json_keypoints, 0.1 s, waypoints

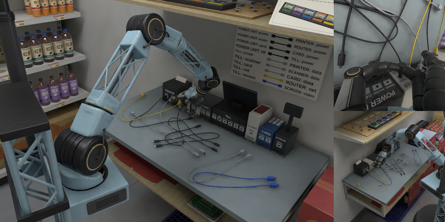R 729 325 53, -15 47 -87, -22 84 49, 0, tips 0 -12 157, 30 93 177, 0 5 159, -30 93 177. Base. Camera -126 -818 851, 47 73 -49, 85 -53 2
{"arm": {"points": [746.3, 269.2, 158.1, 731.0, 317.0, 48.6, 726.7, 333.9, 58.4], "thumb": [0.0, -11.8, 157.3], "index": [30.3, 92.7, 177.0], "middle": [0.0, 4.6, 158.8], "ring": [-30.3, 92.8, 177.0]}, "base": [0.0, 0.0, 0.000]}

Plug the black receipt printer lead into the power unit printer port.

{"arm": {"points": [732.6, 274.5, 163.3, 728.3, 299.5, 43.6, 715.2, 341.1, 62.1], "thumb": [0.0, -29.1, 158.6], "index": [30.3, 122.0, 158.9], "middle": [0.0, 27.2, 159.9], "ring": [-30.3, 119.6, 161.6]}, "base": [-0.1, 0.0, 0.001]}
